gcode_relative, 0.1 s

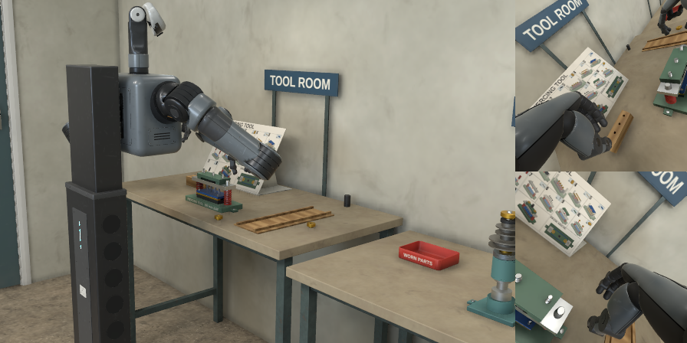R 429 -51 958, 2 0 -100, 100 -1 2, 41, tips 17 17 123, 26 74 125, 6 74 125, -13 40 67. L 438 388 1015, 0 0 -100, -89 46 0, 18, tips 17 -29 124, 25 -64 125, 6 -64 125, -13 -40 67. Base. Camera -890 -1736 1393, 62 75 -20, 77 -64 1

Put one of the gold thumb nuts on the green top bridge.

T1 G91 G1 X3.4 Y-22.5 Z-4.9 A0.0 B0.0 C0.0 S33.6
T1 M100 (thumb) 0.0 5.2 -1.1
T1 M100 (index) -0.1 -3.7 -1.2
T1 M100 (middle) 0.0 -2.9 -1.4
T1 M100 (ring) 0.0 -1.0 -1.1
T2 G91 G1 X0.0 Y0.0 Z0.0 A0.0 B0.0 C0.0 S17.8
